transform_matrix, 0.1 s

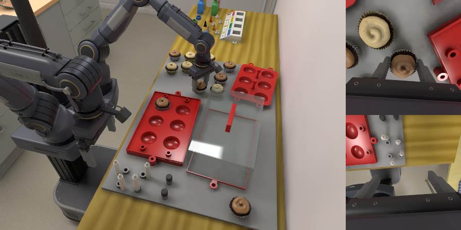R 379 -327 264, 0 0 -100, 0 -100 0, 110. L 554 234 51, 0 0 -100, -61 -79 0, 59. Base. Camera 665 -670 800, -18 67 -72, 97 26 0
right matrix: 1.000 0.000 -0.002 0.379 0.000 -1.000 0.000 -0.327 -0.002 0.000 -1.000 0.264; gripper: 0.110
left matrix: 0.792 -0.610 0.000 0.554 -0.610 -0.792 0.004 0.234 -0.003 -0.003 -1.000 0.051; gripper: 0.059
base: 0.000 0.000 0.000

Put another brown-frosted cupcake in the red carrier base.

right matrix: 1.000 0.000 -0.001 0.379 0.000 -1.000 0.000 -0.327 -0.001 0.000 -1.000 0.264
left matrix: 0.792 -0.611 0.002 0.549 -0.611 -0.792 0.003 0.223 0.000 -0.003 -1.000 0.083; gripper: 0.058
